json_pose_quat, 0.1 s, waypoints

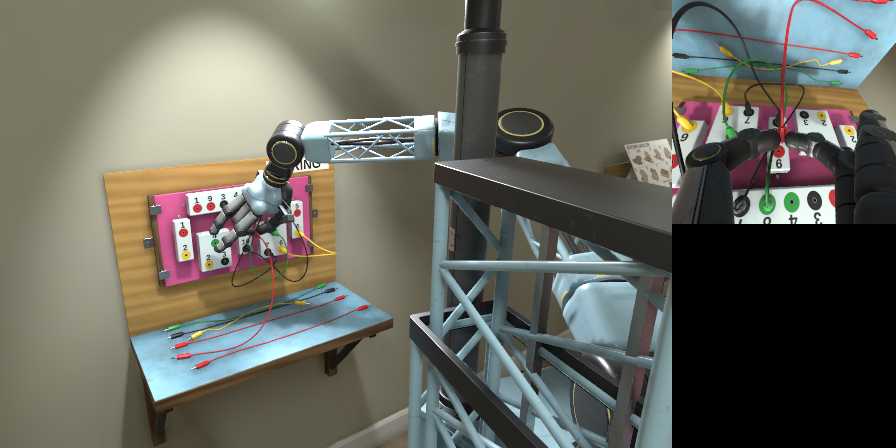R -295 798 992, -26 47 -84, -93 -36 8, 4, tips 0 -16 159, 30 105 172, 0 11 161, -30 93 177. Base. Camera -418 -308 1342, 28 91 -29, 95 -30 -1
{"arm": {"position": [-0.295, 0.798, 0.992], "rotation": [0.124, -0.786, 0.551, 0.252], "gripper": 0.004, "thumb": [0.000, -0.016, 0.159], "index": [0.030, 0.105, 0.172], "middle": [0.000, 0.011, 0.161], "ring": [-0.030, 0.093, 0.177]}, "base": [0.000, 0.000, 0.000]}

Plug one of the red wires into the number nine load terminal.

{"arm": {"position": [-0.299, 0.820, 0.998], "rotation": [0.102, -0.795, 0.556, 0.220], "gripper": 0.000, "thumb": [0.000, -0.006, 0.153], "index": [0.030, 0.107, 0.171], "middle": [0.000, -0.003, 0.153]}, "base": [0.000, 0.000, -0.001]}
